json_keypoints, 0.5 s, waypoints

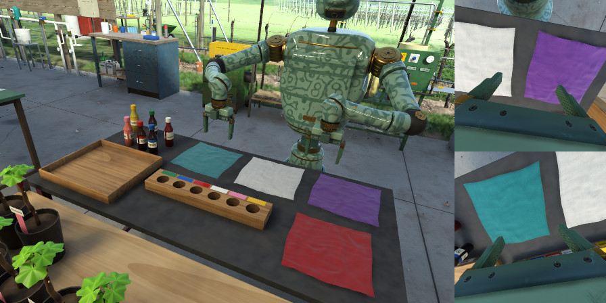R 482 -305 162, 0 0 -100, 0 100 0, 110. L 393 122 142, 0 0 -100, 0 100 0, 110. Base. Camera 1433 236 666, -78 -40 -48, -48 87 5
{"right": {"points": [481.6, -305.4, 281.5, 481.6, -370.4, 161.5, 481.5, -240.4, 161.6]}, "left": {"points": [392.9, 121.8, 261.5, 392.6, 187.0, 141.7, 392.8, 57.0, 141.4]}, "base": [0.0, 0.0, 0.000]}

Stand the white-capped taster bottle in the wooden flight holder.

{"right": {"points": [481.6, -304.3, 281.8, 481.7, -369.4, 161.9, 481.6, -239.4, 161.7]}, "left": {"points": [393.0, 122.9, 261.3, 392.8, 188.0, 141.4, 393.0, 58.0, 141.3]}, "base": [47.5, -74.1, 0.029]}
